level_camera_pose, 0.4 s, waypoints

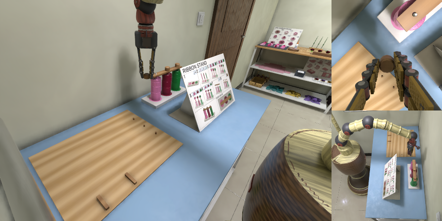R -76 272 716, 0 100 -1, 98 0 17, 27. Base. Camera 1262, 3 55 83, 100 -5 0
R481568429500600499598500517027 B500500500

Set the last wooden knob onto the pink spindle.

R491564446500600499592500540018 B500501500
